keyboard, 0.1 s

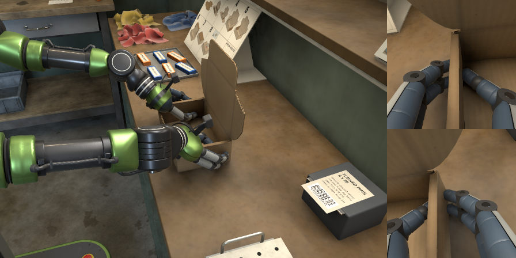R 65 523 586, 73 63 25, 27 7 -96, 4, tips 0 -24 143, 12 -3 145, -12 -2 145. L -10 526 806, 74 58 35, 25 24 -94, 5, tips 0 22 144, 12 -2 148, -12 1 145. Base. Camera 554, 0 60 80, 100 0 0

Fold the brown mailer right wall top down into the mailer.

R> f1 s1 k1 l1 x4 L> r2 j1 x5
